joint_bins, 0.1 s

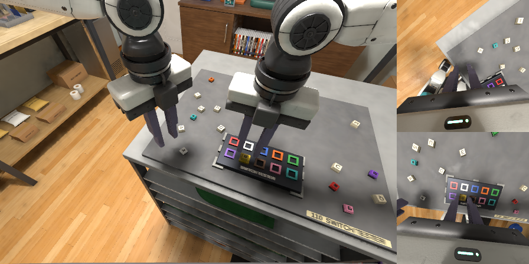R joints 111 36 -102 119 106 -82 102, 365 -113 75, 0 0 -100, -36 -93 -1, 25. L joints 122 24 -113 110 116 -73 118, 390 74 84, 0 0 -100, 68 -74 0, 26. Torso joints 350. Base. Head 0 52. Camera 145 0 412, 62 0 -79, 0 -100 0

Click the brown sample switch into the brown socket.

126 134 129 122 127 124 100 51 125 122 128 125 127 130 131 52 128 128 128 128 128 128
